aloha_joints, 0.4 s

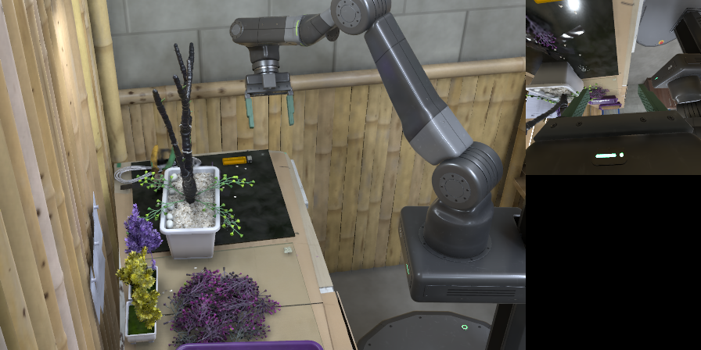R joints 38 51 57 29 105 -137, 491 -274 911, -11 69 -72, -99 -16 0, 90. Torso joints 371. Base. Camera 475 1307 1906, 2 -81 -59, -100 -2 0
[0.662, 0.890, 0.990, 0.513, 1.841, -2.399, 0.81, 0.371, 0.000, 0.000, 0.000]

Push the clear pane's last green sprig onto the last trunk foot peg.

done
